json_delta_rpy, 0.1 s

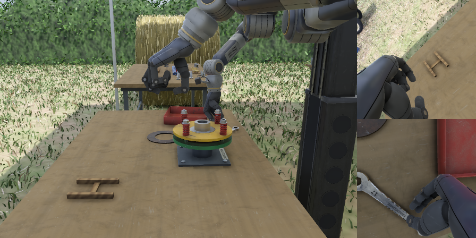R 207 -274 39, -44 52 -73, 49 -54 -68, 10, tips 15 28 124, 19 53 125, 4 54 126, -10 37 59, -21 38 55. L 427 271 273, 0 0 -100, -99 17 0, 17, tips 17 -24 107, 17 -70 108, 6 -43 74, -10 -40 66, -22 -39 60. Base. Camera 421 985 424, -3 -96 -28, -100 3 -1

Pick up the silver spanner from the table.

{"right": {"position": {"x": 2.1, "y": -3.0, "z": 21.4}, "grip": 0.12}}
